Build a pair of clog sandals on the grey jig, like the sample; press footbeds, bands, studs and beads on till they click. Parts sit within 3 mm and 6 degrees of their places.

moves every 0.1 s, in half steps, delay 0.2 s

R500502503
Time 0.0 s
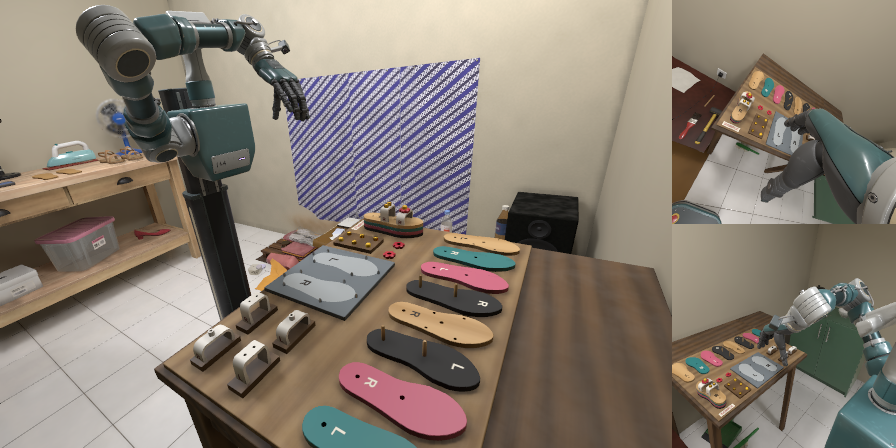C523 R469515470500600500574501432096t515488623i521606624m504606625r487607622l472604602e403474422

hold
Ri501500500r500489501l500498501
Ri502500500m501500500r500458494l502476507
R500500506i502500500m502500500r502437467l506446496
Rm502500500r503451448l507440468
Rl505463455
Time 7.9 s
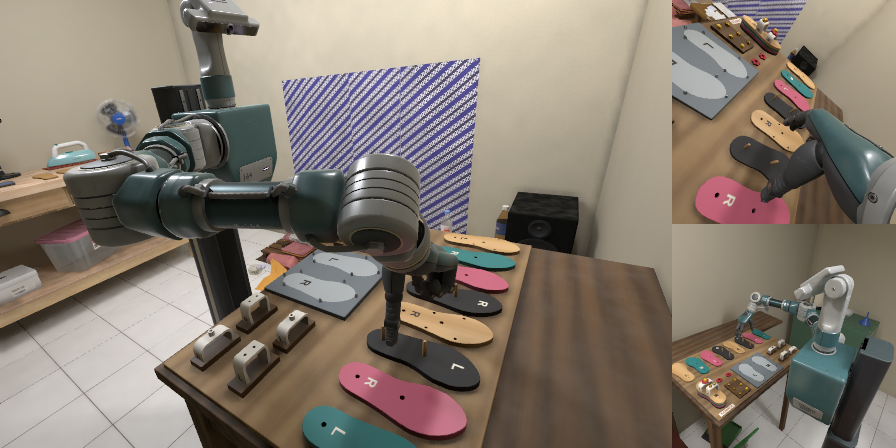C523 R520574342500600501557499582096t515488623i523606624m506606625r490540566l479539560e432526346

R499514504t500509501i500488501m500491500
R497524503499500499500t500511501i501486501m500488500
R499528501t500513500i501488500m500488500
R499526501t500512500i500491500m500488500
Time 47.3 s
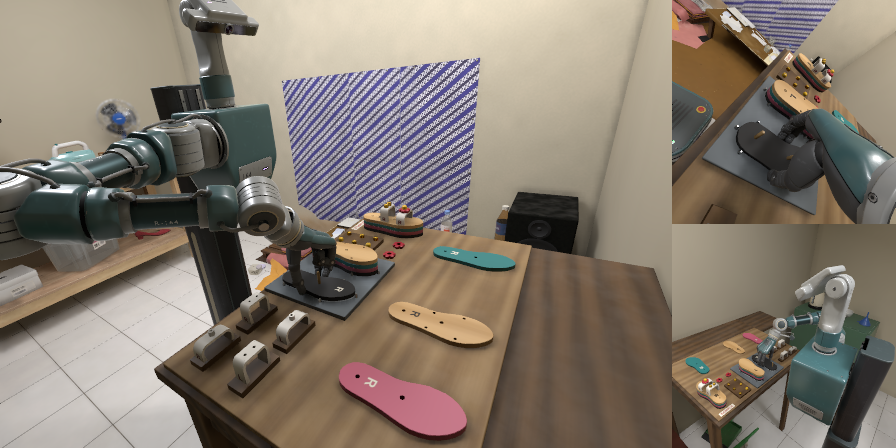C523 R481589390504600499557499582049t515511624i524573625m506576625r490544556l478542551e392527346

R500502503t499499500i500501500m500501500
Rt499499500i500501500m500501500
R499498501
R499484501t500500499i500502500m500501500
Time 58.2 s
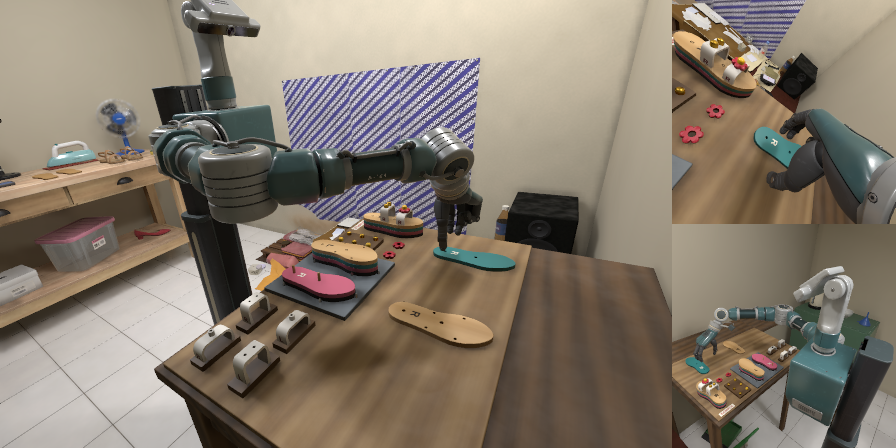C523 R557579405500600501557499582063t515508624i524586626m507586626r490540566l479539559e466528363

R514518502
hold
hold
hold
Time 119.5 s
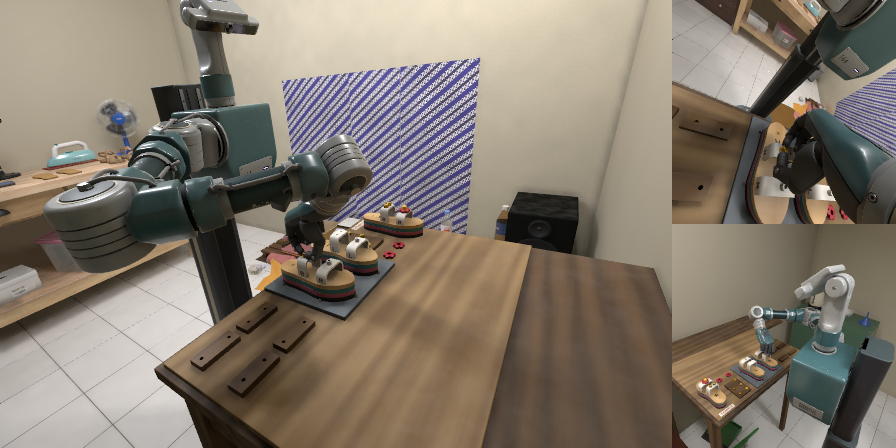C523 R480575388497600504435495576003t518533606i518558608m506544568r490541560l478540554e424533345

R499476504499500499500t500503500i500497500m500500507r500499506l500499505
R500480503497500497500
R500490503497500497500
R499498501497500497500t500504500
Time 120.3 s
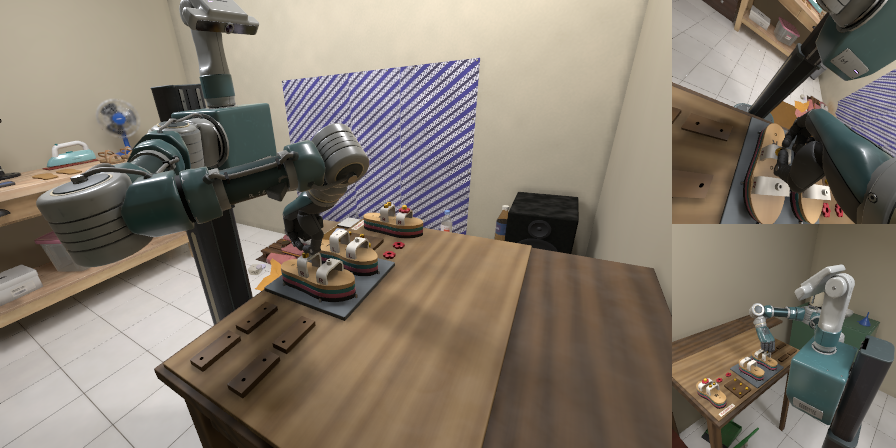C523 R480572388499600502435498576000t518537606i519556608m506544574r491540566l478539559e424531344

R499522501t501509496i502492496m500500497r500500498l500500498
R500526503t500500501i500501501m500500501r500501500l500500501
R499534504t501504499i499498500m500500499r500501499l500500499
R497536503t501507498i498496499m500500497r500500497l500500497
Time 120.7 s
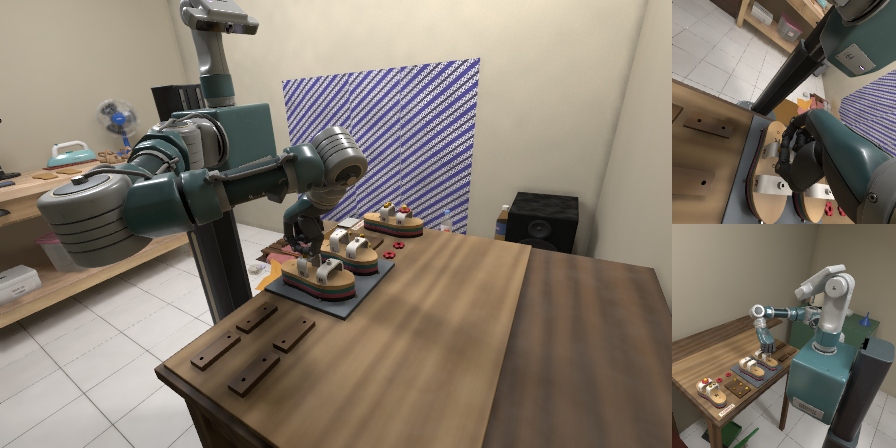C523 R480574387500600499435501576000t518540603i522550603m506544572r490540565l479539558e424532345

R500536503t502509498i500494499m500500497r500500497l501500497
R502536504t503513497i501491498m500500497r500500497l501501497
Rt504516495i502488496m500500497r500500497l501501498
R500534503t504517494i502487496m500500497l500500498
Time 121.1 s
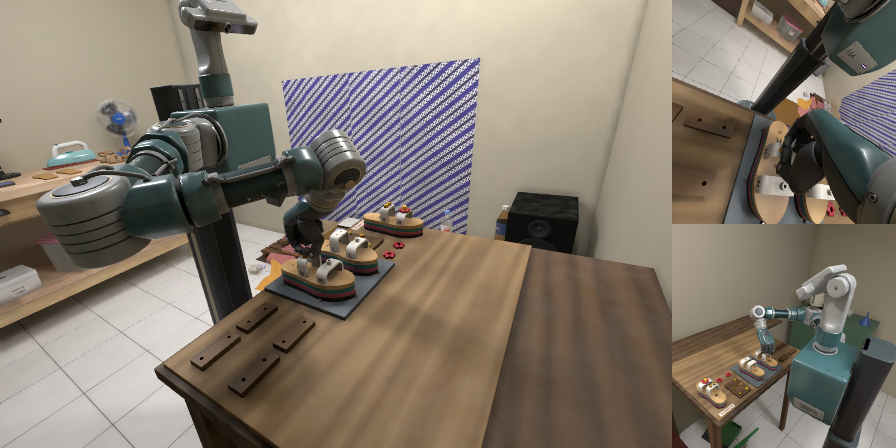C523 R480575387501600499435501576000t517539600i520551601m506544570r490540562l479539556e424532345

Rm500500497r500501497l500500498
R502532504i502486495m500500497l500500498
R502518504t504518494m500500497r500501497l500501498
R502502504
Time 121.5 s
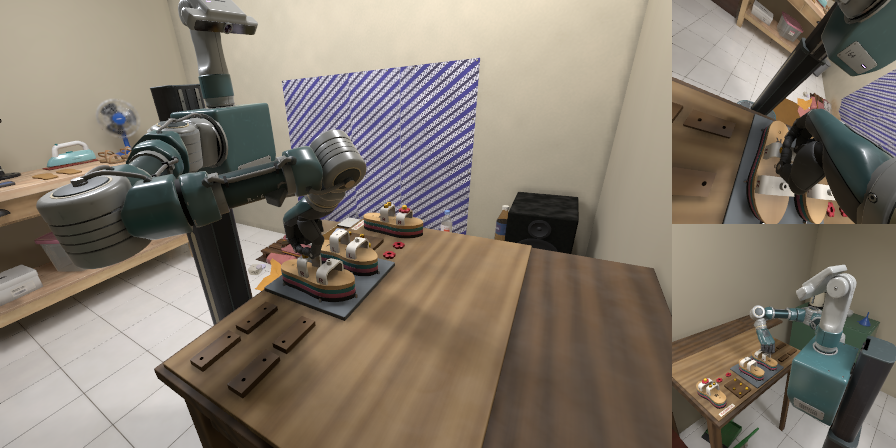C523 R479575387501600499435501576000t517539600i520552601m506544566r490541558l479540553e424532345

R502494504m500501498r500501498l500501499
R500488506t503516492i502487493
R503478511500502500500t503509495i501493496m500500502r500500501l500500501
R508468521500506500500t502497500i499505500m500499507r500499503l501498505
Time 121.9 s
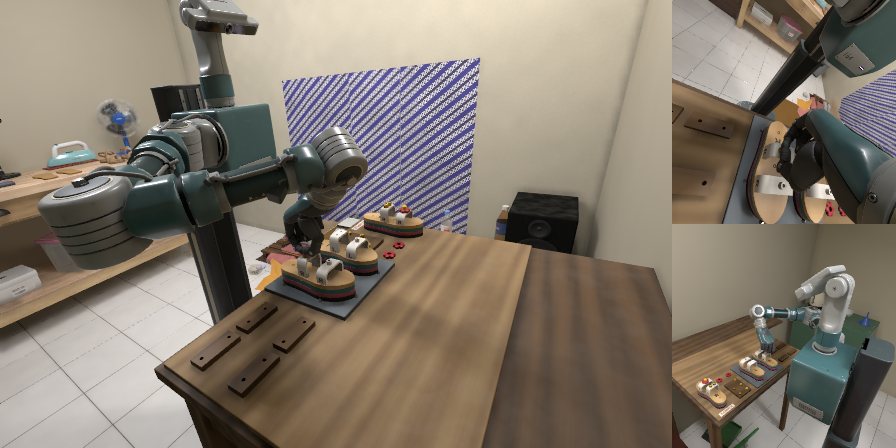C523 R480574387500600500435500576000t516541604i520551605m506544563r490542556l478541551e424532345

R519470542503512500500t501488502i498513502m500499508r500498508
R534476564503520500500t501487503i498513503m500500506r500499505l500499506e536488506
R549488586503528500500m500500502l500500504
R556500601501534501500t500496500i499503500m500500503r500500502l500500502
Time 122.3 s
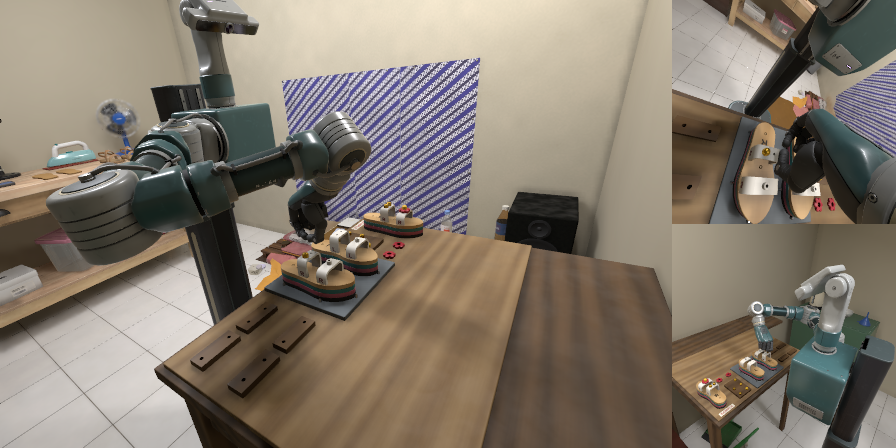C523 R483568393500600501440499580002t518535605i519560607m506543570r490540562l479539556e427531345

R558514608504536501500l500500501
R559526607504536501500r500500502
R556542601506534500500r500500502e558522526
R552556591506532500500e548528525
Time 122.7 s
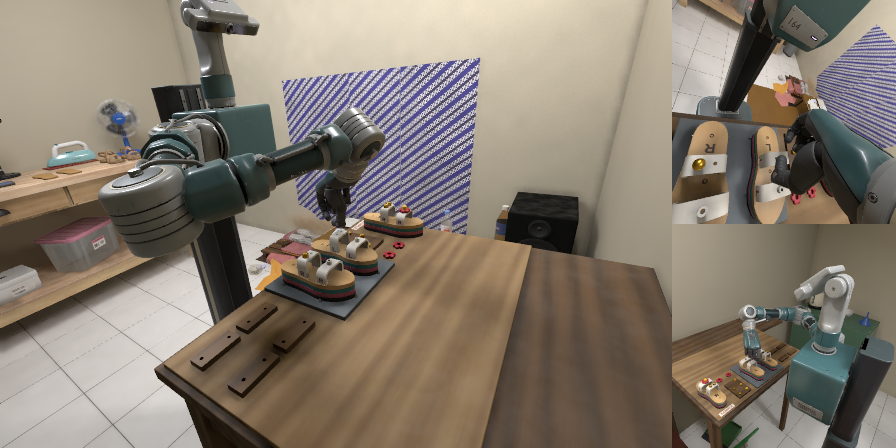C523 R496570416498600502463497593011t518528606i517565608m506543574r490540565l478539559e442532349

R538566571504524498500e536530523
R526570549501516499500
R514560526
R505544513501504499500
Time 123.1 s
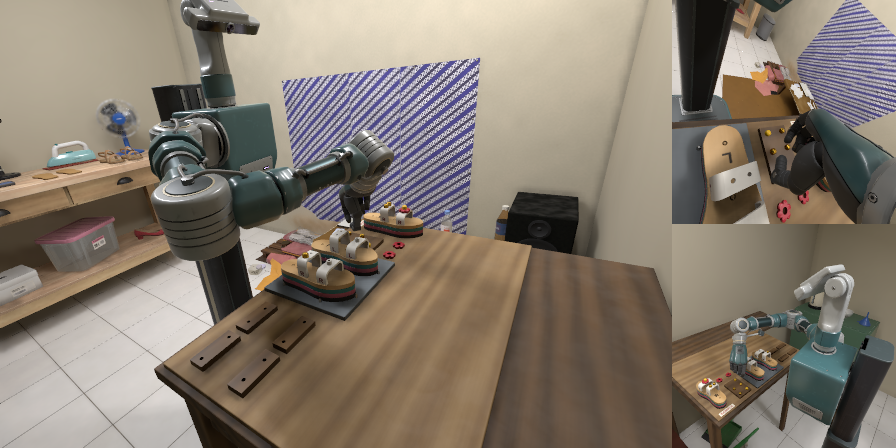C523 R504581430499600505478495597011t518528606i517565608m506543574r490540566l478539559e450536353

R502522504
hold
hold
hold
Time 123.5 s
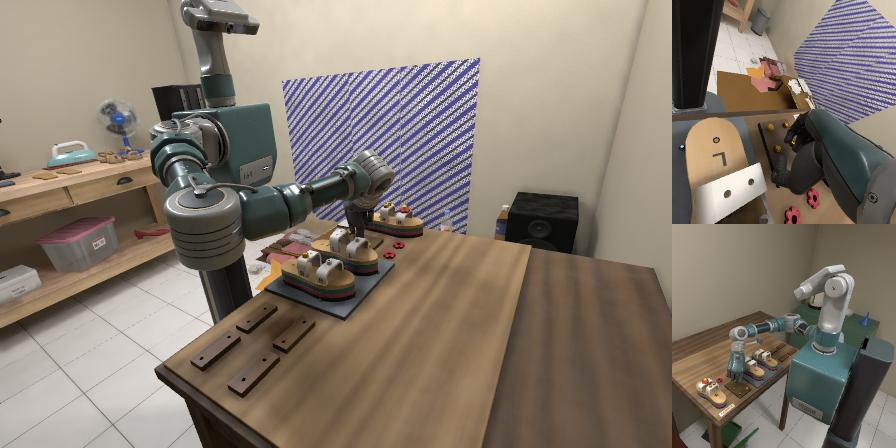C523 R505588432499600505481495598011t518528606i517565608m506543574r490540566l478539559e451541355

R493508510
R491516516
R492520514
R499520507
R500520503
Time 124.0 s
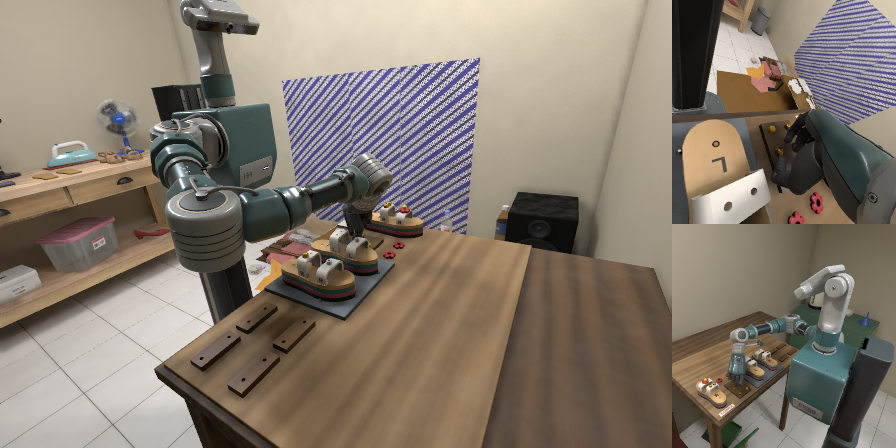C523 R504591434499600505481495598011t518528606i517565608m506543574r490540566l478539559e451542355

R500518503t500502500i501497500
R499512501t500505500i501495500
R499510501
Ri500495500
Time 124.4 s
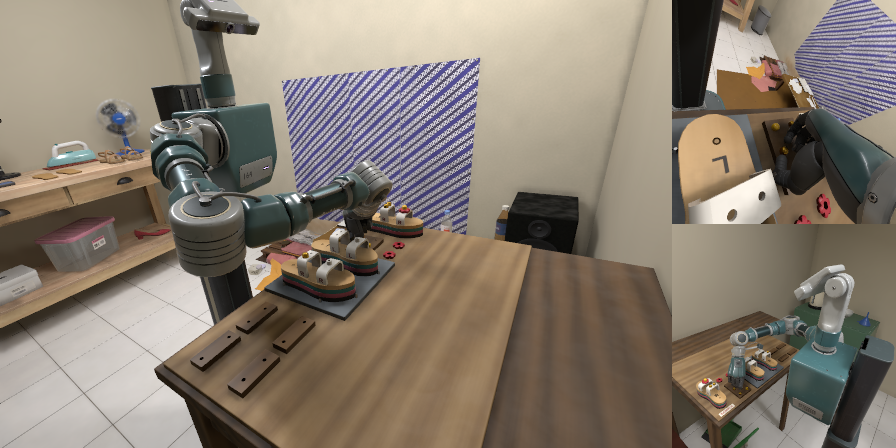C523 R504594434499600505481495598010t518529606i518564608m506543574r490540566l478539559e451544356

Ri500495500
Rt500503501
Rt500503501i501496501
Rt500504501i501496501
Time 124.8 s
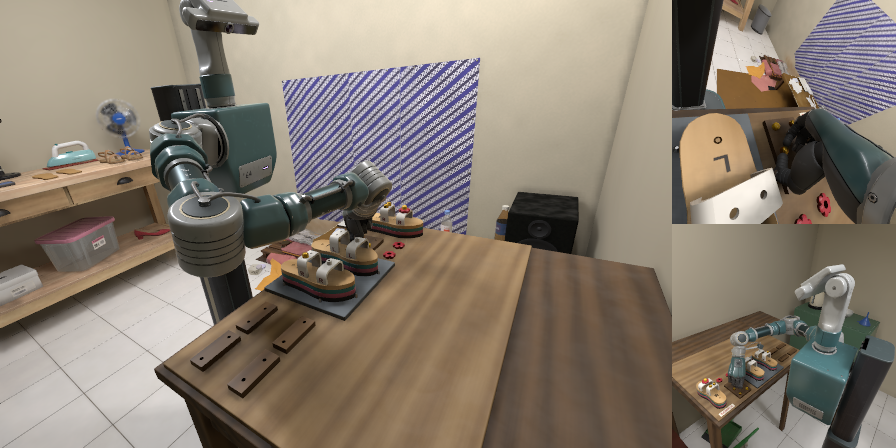C523 R504594434500600505481495598004t518532605i518558607m506543574r490540566l478539559e451544356

Rt500501500i500499499
Rt500501499i500499498m500500498r500500497l501500498
R499508501i500499499m500500497
R497502503t500502500i500497500m500500497r500500497l501500497
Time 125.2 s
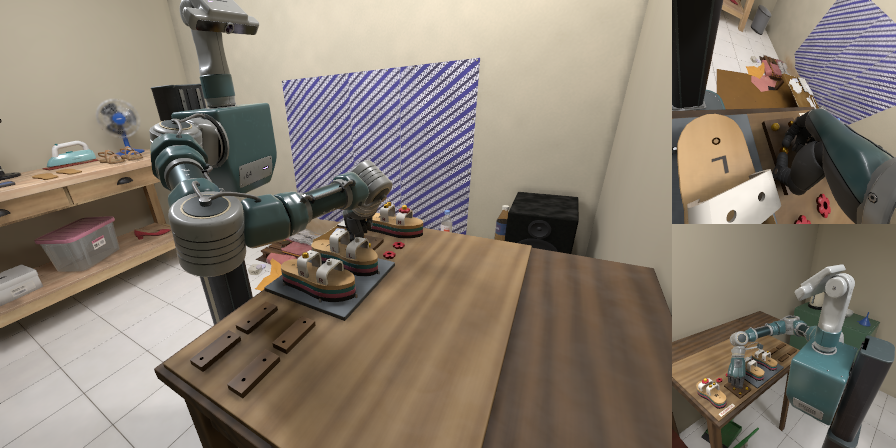C523 R504594434499600505481495598002t518533606i519557607m506543574r490540566l478539559e451544356

R497496503m500500497r500500497
R497490503
R499484501m500500497r499501498l500501498
R499476501
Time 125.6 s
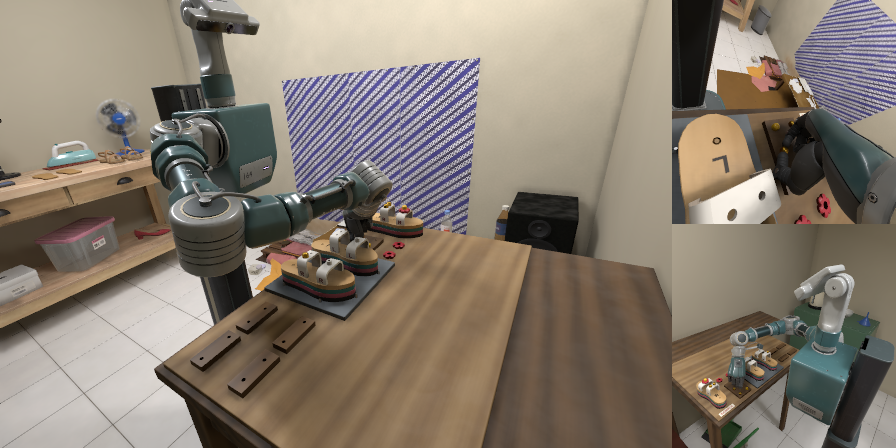C523 R504593434499600505481495598002t518534606i518557608m506544570r491540562l479539556e451544356

R499468501
R494452495500498500500e498472493
R488436483500494500500
R476424458500484500500
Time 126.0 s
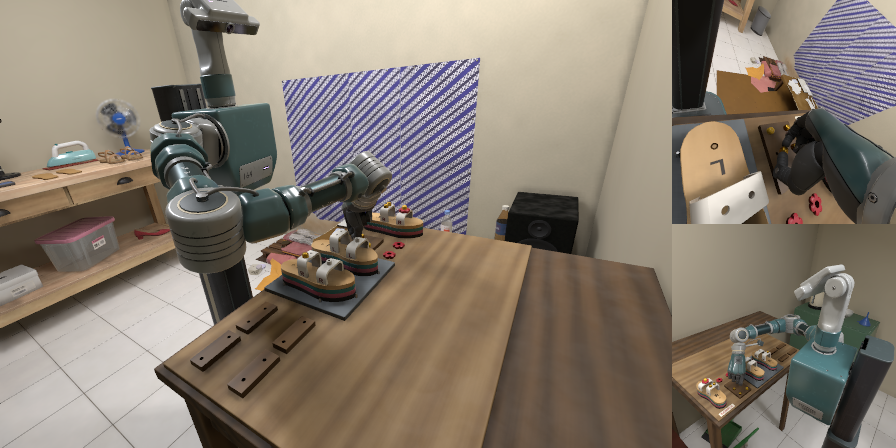C523 R504587433499600505481495598002t518534606i518557608m506543568r490541560l479540555e451541355

R464422433500476500500
R451434411499470501500
R444450399499464501500e441474473
R441472393499460501500e437476474
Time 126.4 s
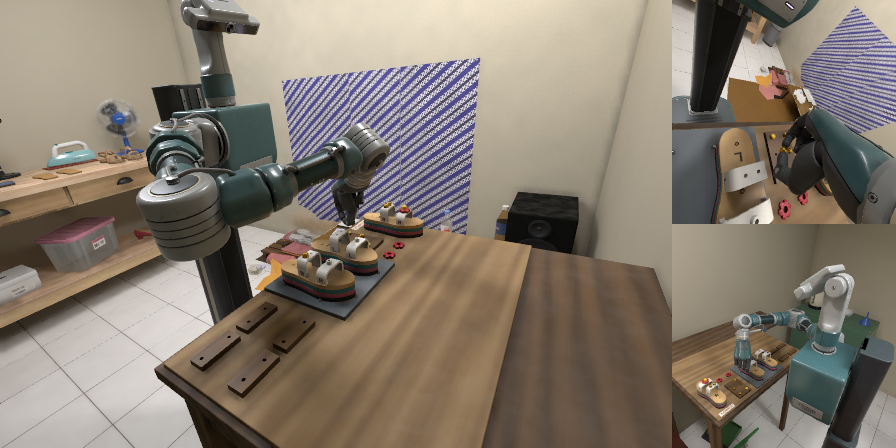C523 R498573423499600505469495595002t518534606i518557608m506543567r490541560l479540555e447535352

R441486393499460501500
R447504404499466501500
R456514421499472501500i501497498
R470524447497480503500
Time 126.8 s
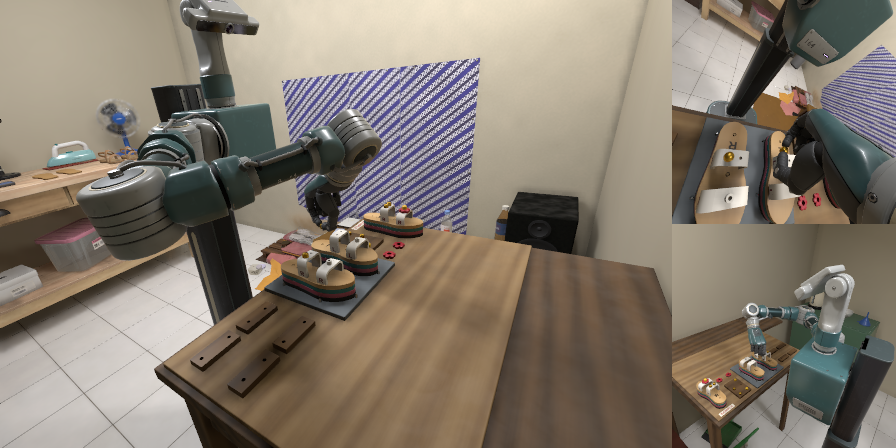C523 R487568401498600505445495583002t518534606i518557608m506543567r490541560l479540555e434531347

R483526471497488503500
R494518489r500501499
R497508497499498499500
hold
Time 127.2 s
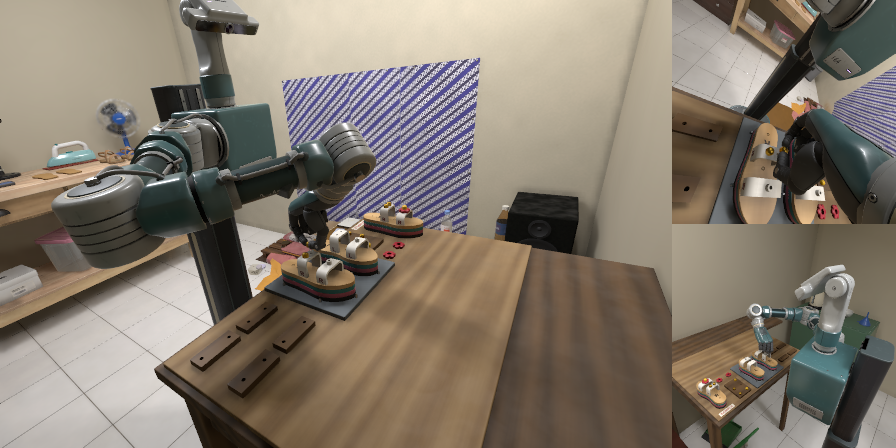C523 R481572391497600504435494576002t518534606i519557608m506543567r490541560l479540555e427532345

hold
R502500504
R503502506
R502504507
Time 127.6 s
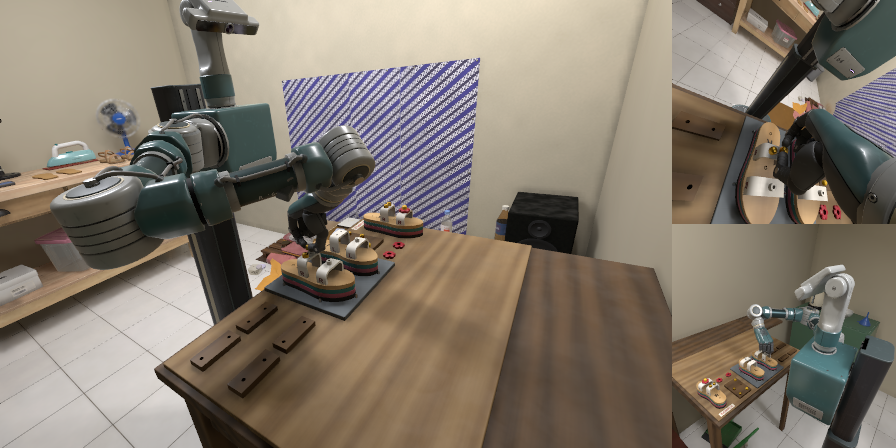C523 R481573390497600504435495576002t518534606i519557608m506543567r490542560l479540554e427532345

R500504506
R500502506
R500502506
R499504504
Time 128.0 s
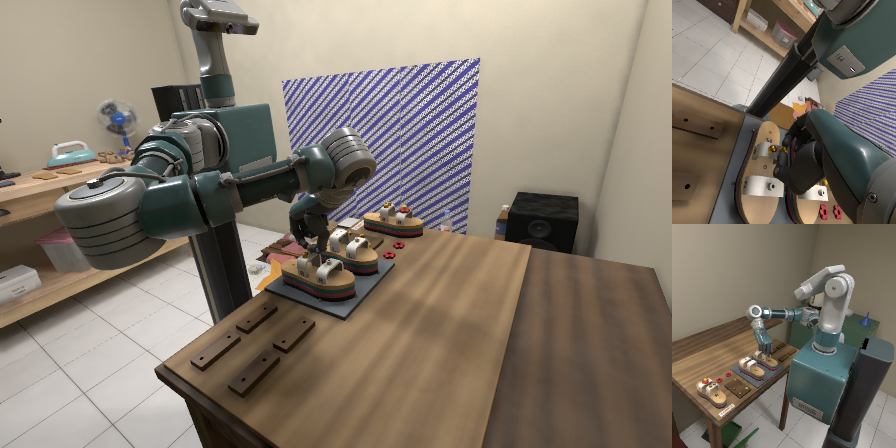C523 R482574391497600504435495576002t518534606i519557608m506543567r490542560l479540554e428533345

hold
R499502501
hold
hold
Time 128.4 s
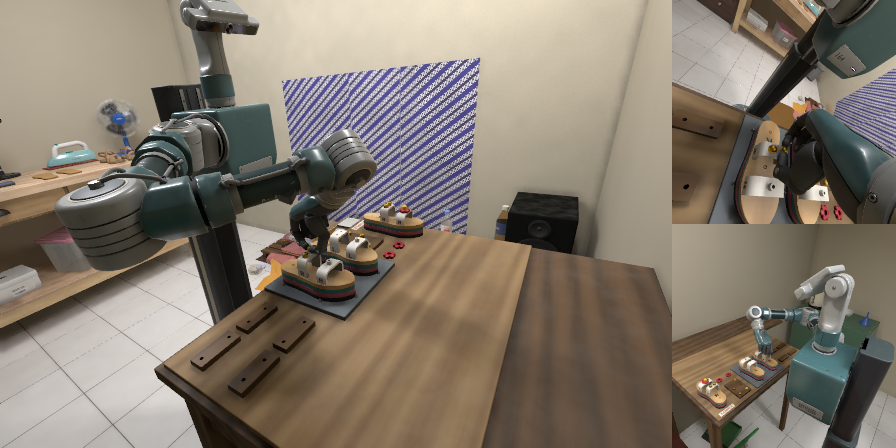C523 R482574391497600504435495576002t518534606i519557608m506543567r490542560l479540554e428533345

hold
R500500503t501507497i501492496
R500502503t501508496i501491495
Rt500503499i500497499
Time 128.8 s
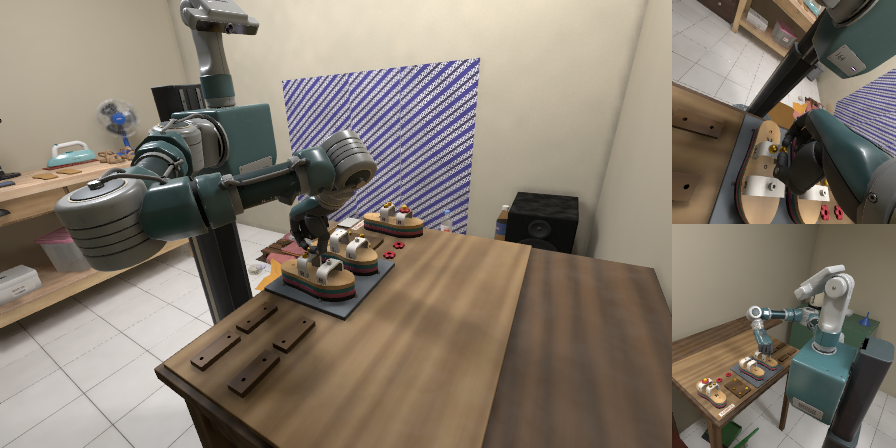C523 R482574391497600504435495576002t518534606i519557608m506543567r490542560l479540554e427533345

R500502503t500499500i501501500
Rt500498500i501502500
Rt500497500i500503500
R497488503t500497500
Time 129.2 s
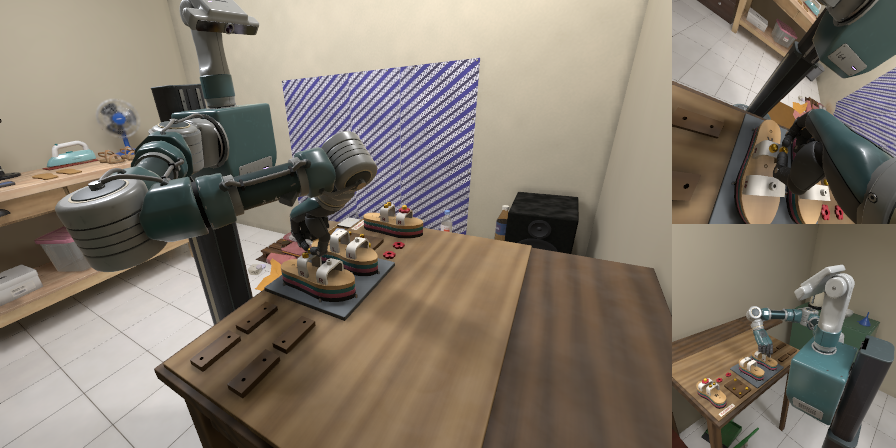C523 R482575391497600504435495576003t518533606i519558608m506543567r490542560l479540554e428533345

R497478503t500503500i500497500m500500507r500499506l500499505
R500480503499500499500t500505500i500496500
R500490503496500499500r500499505
R500498503496500499500t500504500
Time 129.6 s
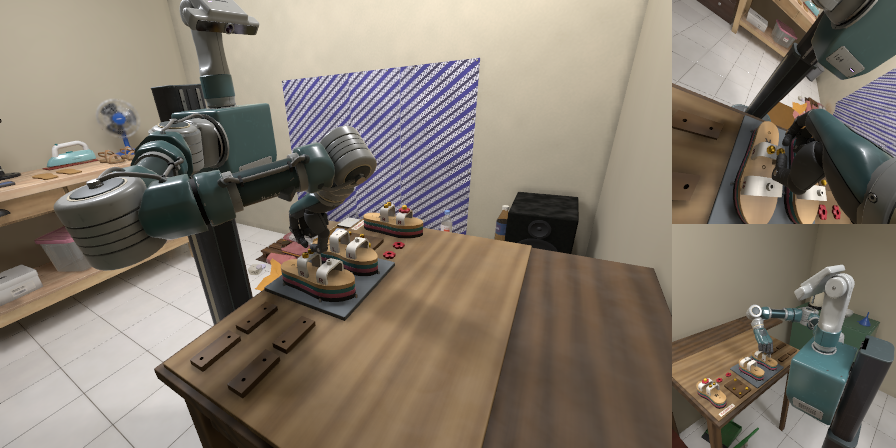C523 R482572391497600504435495576003t518532607i519558608m506543571r490541563l479539557e428533345

R500502503497500497500
R500504503497500497500t500498499i500499499
R499506501496500496500t500505496i501492495m500500498r500500499l501500499
R500514503t499500500i499500500m499500500r500500501l501500500
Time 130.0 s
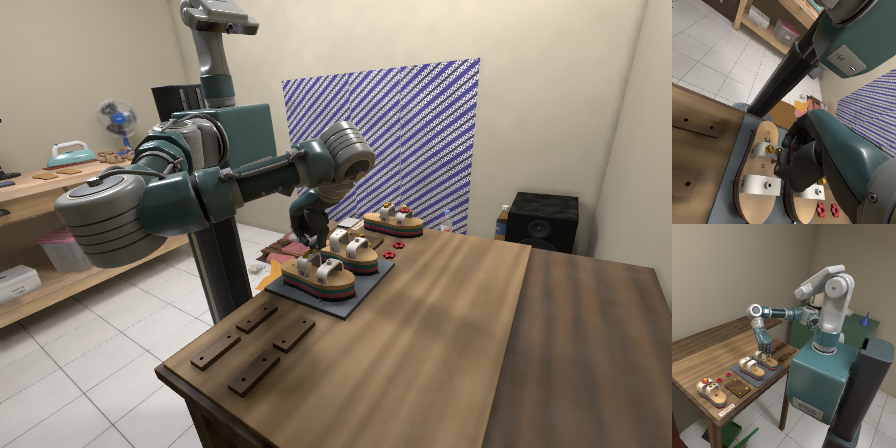C523 R482572391499600501435498576000t518537607i519556608m506543574r490540566l478539559e428532345

R499522504t500503499i500498499m499500500r500500499
R499528504t500499502i499504502m500500501r500500501l500500501e497504500
R499534501i499504503
R499536501t500499505i499505505
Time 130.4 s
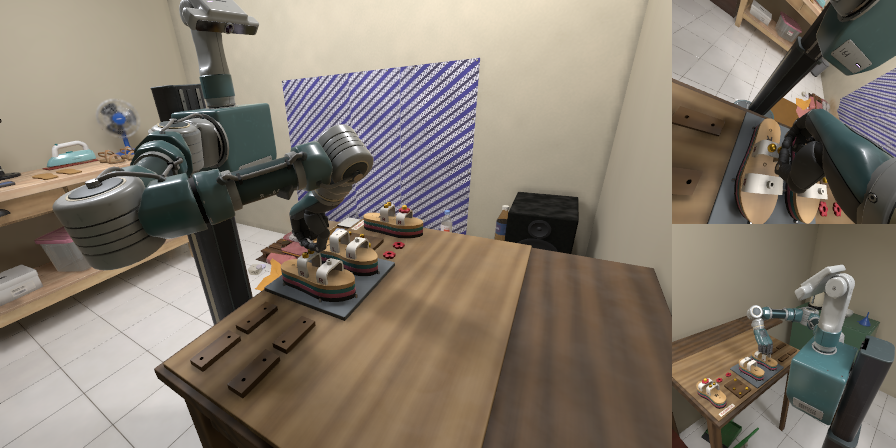C523 R482574391501600500435500576000t518538603i519553605m506543574r490540566l479539559e427533345

R499538501i499505506
Rt499499507i498506508
hold
Rt499498508i497507509
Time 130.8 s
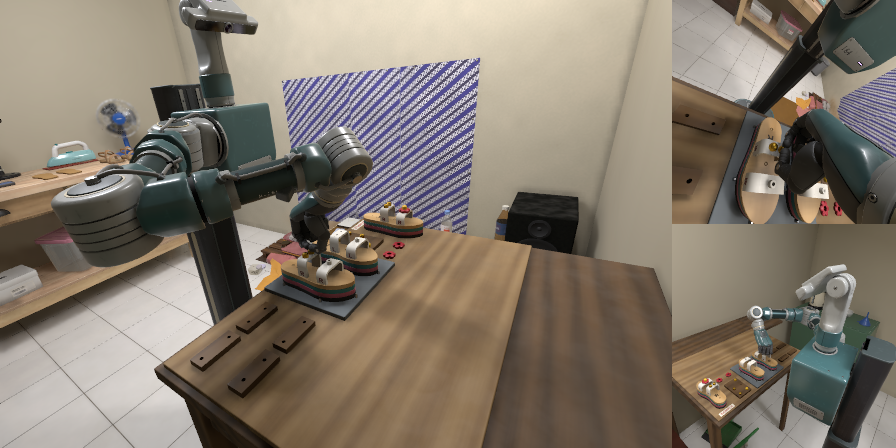C523 R482575391501600500435501576000t518539602i519554603m506543574r490540567l479539560e427532345

R499538504t499497509i497508510
R499536504
R499522504t499496509i497509511
R499508504t499496509i497510511
R499500504
R499494507t500491506i497514508
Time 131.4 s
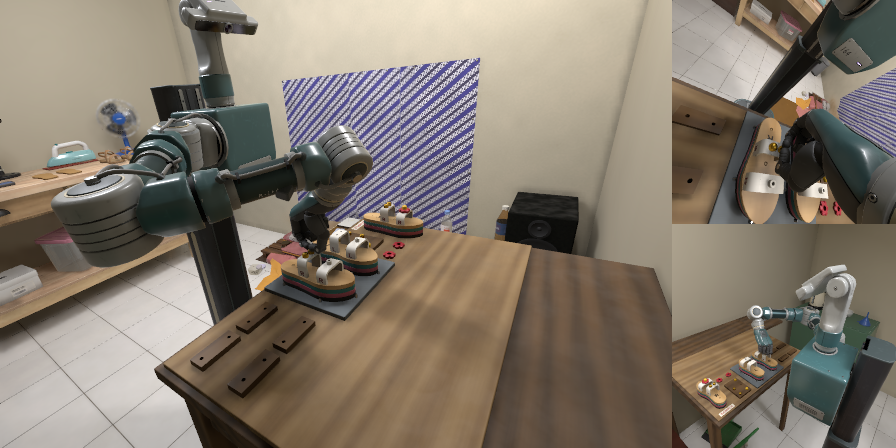C523 R482574391501600500435501576000t517540605i519554606m506543574r490540567l479539560e427532345

R501486514500502500500t501484503i497521505
R507476525500506500500t501491498i497522503
R523474546501512501500t500497496i500503496
R538484568501520501500t500501496i502493495e543496510
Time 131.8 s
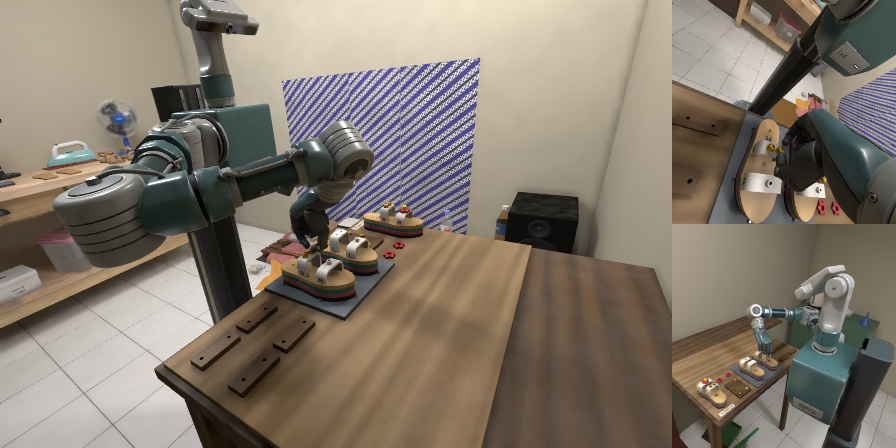C523 R483571392500600500436500577013t517529611i516571614m506543574r490540567l479539560e429531345

R552498591501528501500t500501497i502491495e560502518
R558506605503532500500e565506522
R562518612504532501500e566516526
R564526611506534500500e565518530
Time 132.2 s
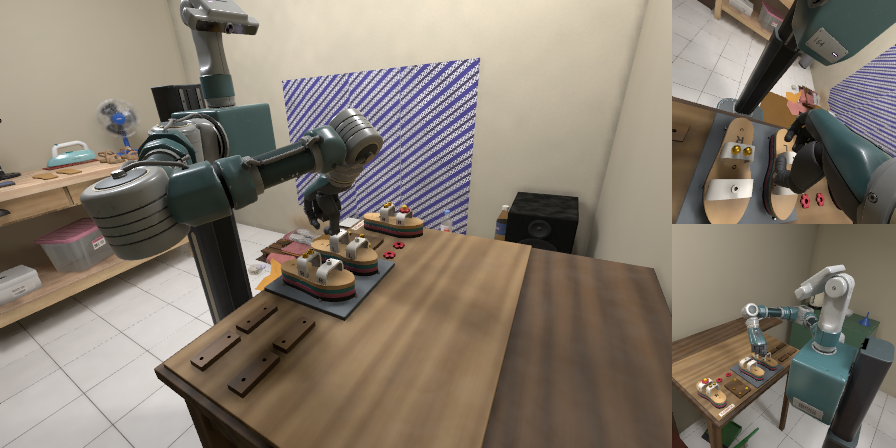C523 R491569407499600501448499586012t517528607i518566608m506543574r490540567l479539560e441531349

R561540608506532500500e564524534
R556548601504530498500e559526536
R546556583503526500500
R535558562503520500500
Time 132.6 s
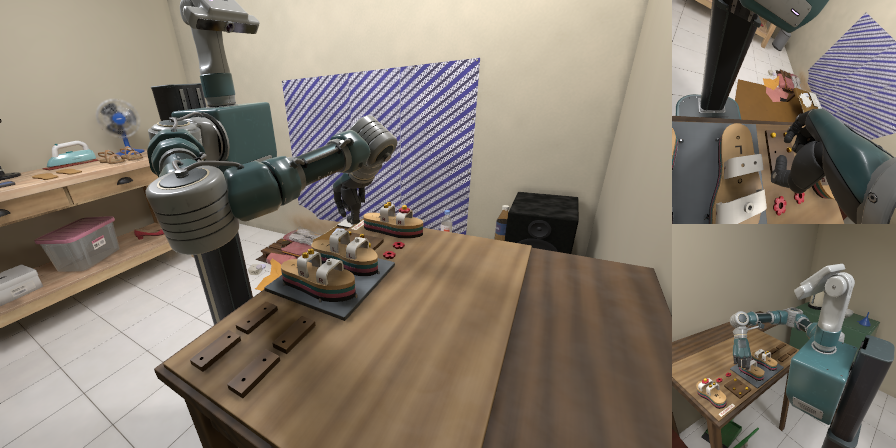C523 R504575429498600504469496595011t517528606i518566608m506543574r490540567l479539560e455536356

R520554537501512499500
R509540519500506497500
R502522507
R500510503
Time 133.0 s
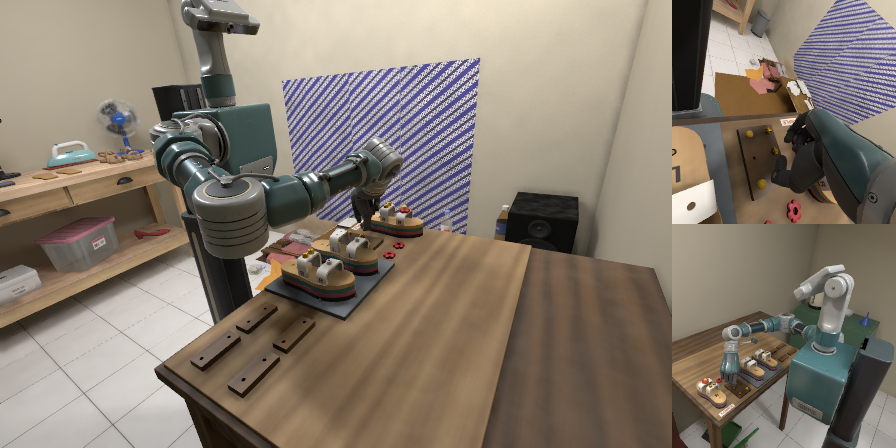C523 R510585440498600505480495598011t517528606i518566608m506543574r490540567l479539560e459540360

hold
hold
R497506509
R493514513
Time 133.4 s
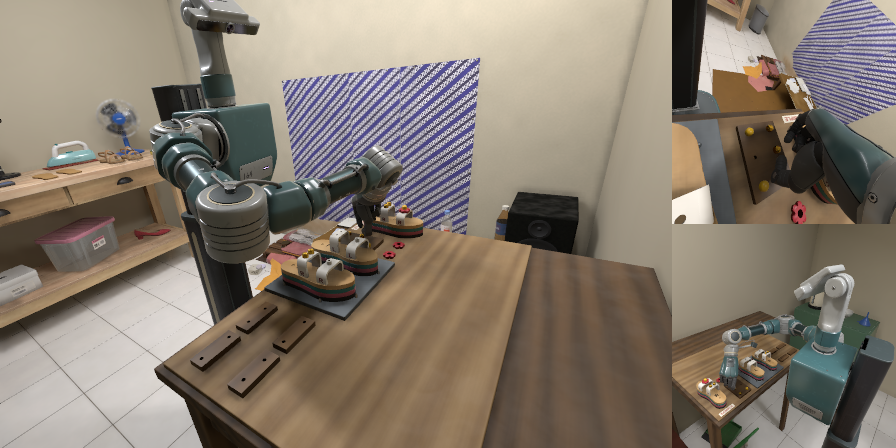C523 R511588440499600505481495598011t517528606i518566608m506543574r490540567l479539560e459542360

R493522513
R496522507500500500500
R499520504
R500518503i500497500
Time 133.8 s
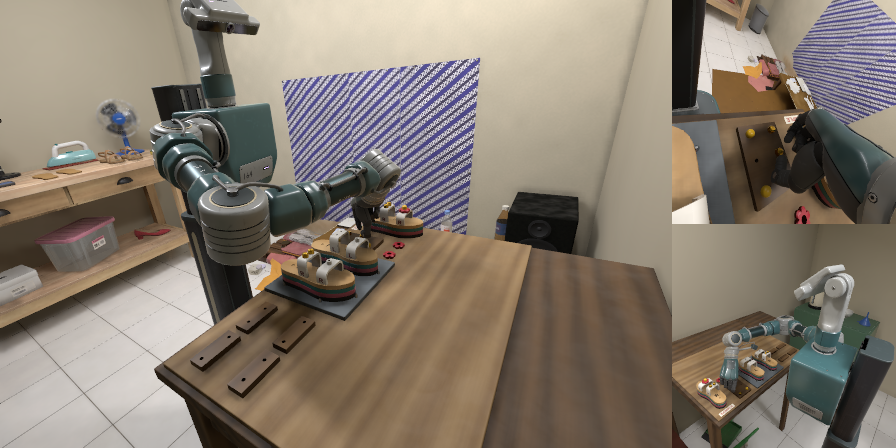C523 R510591442499600505481495598011t517528606i518566608m506543574r490540567l479539560e459543361

R500514503t500503500i500495500
R499510501
Rt500504501i501495500
Ri501495500
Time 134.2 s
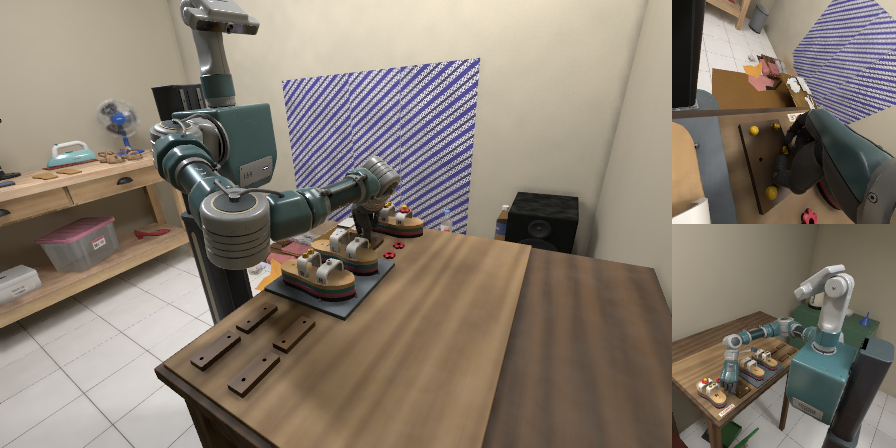C523 R510594442499600505481495598009t518529605i518563608m506543574r490540567l479539560e459545361

hold
Rt500504501i500495501
Ri499501501
Rt500504500
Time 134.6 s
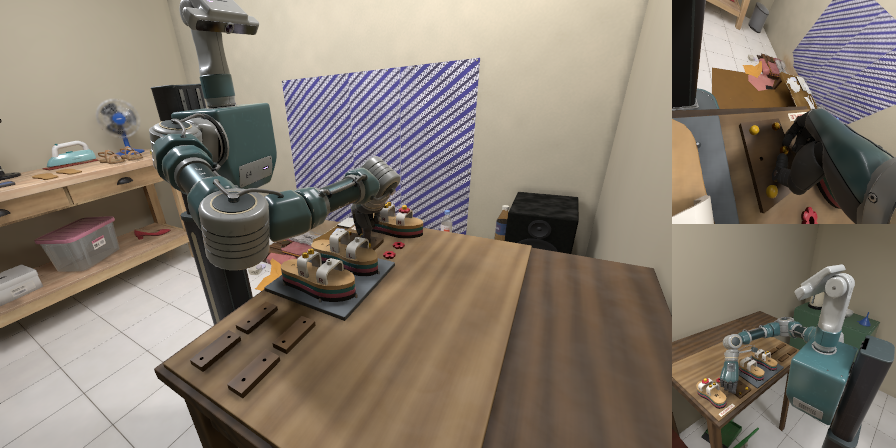C523 R510594442499600505481495598004t517531606i519558608m506543574r490540567l479539560e459545361

Rt500501499i500498499r500500499l500500499
Rm500500497r500500497l500500497
R499502504
R500496503m500500497r500500497l501500497
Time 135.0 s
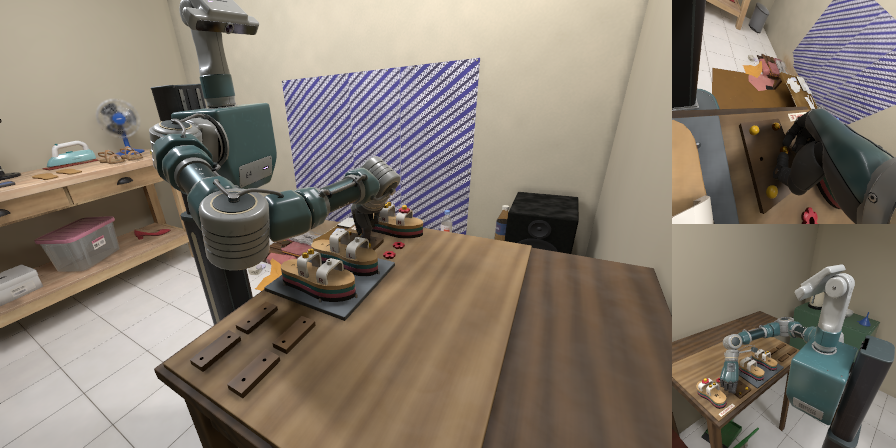C523 R510594442499600505481495598002t517533605i518558607m506543574r490540566l479539559e459545361

R500490503t500501500m500500497r500500497
R499484501
R499476501t500502500i500497499m500500497r500501498l500501498e500482494
R497470500
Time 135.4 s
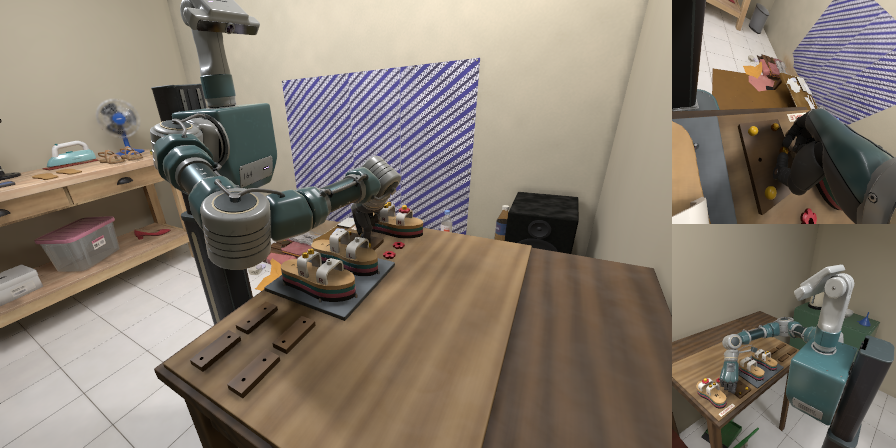C523 R510593442499600505481495598003t517533606i518557608m506543570r490540562l479539556e459545361

R493458490500494500500
R485446475500488500500
R474436451500476500500
R463434431500466500500
